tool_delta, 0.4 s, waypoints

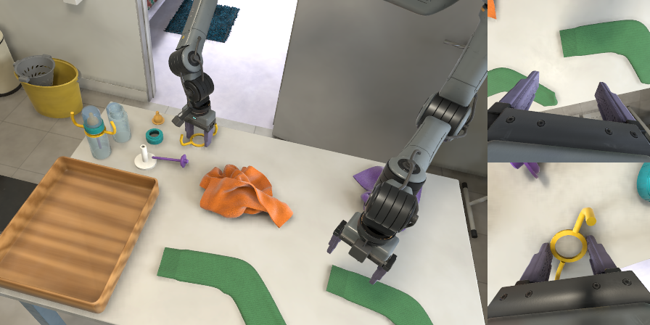R -67 912 883, 0 100 0, -87 0 49, 59. L 302 741 378, 0 100 0, 77 0 -64, 94. Base. Camera 926, 7 76 65, 100 -9 0

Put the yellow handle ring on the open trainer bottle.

R509515423500500519493 L500500500 B500500500
